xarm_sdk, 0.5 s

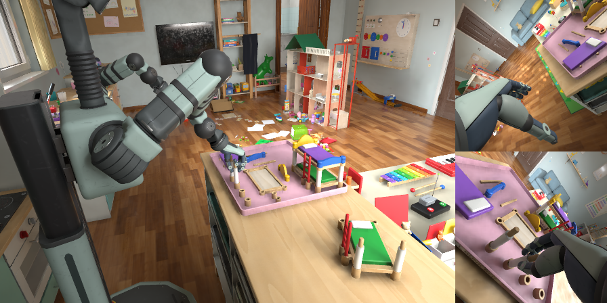R 451 -51 83, 0 0 -100, 97 -22 0, 11, tips 13 25 105, 20 48 106, 5 50 106, -8 34 55. L 396 348 204, -1 0 -100, -100 0 1, 81, tips 13 10 103, 18 -89 104, 3 -89 105, -11 -90 102. Base. Camera 10 -847 572, 42 81 -42, 87 -49 -6
right.set_servo_cartesian([451.2, -50.6, 82.8, 179.8, 0.0, 77.0])
right.set_gripper_position(119)
right.move_thumb(12.8, 25.3, 105.0)
right.move_index(20.4, 48.0, 105.8)
right.move_middle(5.2, 50.2, 105.9)
right.move_ring(-8.3, 34.0, 55.0)
left.set_servo_cartesian([396.1, 348.5, 203.6, 179.5, 0.0, -90.0])
left.set_gripper_position(850)
left.move_thumb(12.6, 10.3, 103.3)
left.move_index(17.7, -89.0, 104.3)
left.move_middle(3.4, -89.5, 105.3)
left.move_ring(-10.6, -90.1, 102.1)
base.move(0.0, 0.0, 0.0)

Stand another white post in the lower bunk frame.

right.set_servo_cartesian([451.1, -50.6, 82.7, 179.8, 0.0, 77.0])
right.set_gripper_position(0)
right.move_thumb(13.7, 37.3, 101.2)
right.move_index(19.2, 42.4, 104.0)
right.move_middle(5.2, 44.6, 103.7)
right.move_ring(-8.3, 34.0, 52.0)
left.set_servo_cartesian([396.2, 348.4, 203.5, 179.5, 0.0, -90.0])
base.move(0.1, 0.1, 0.0)
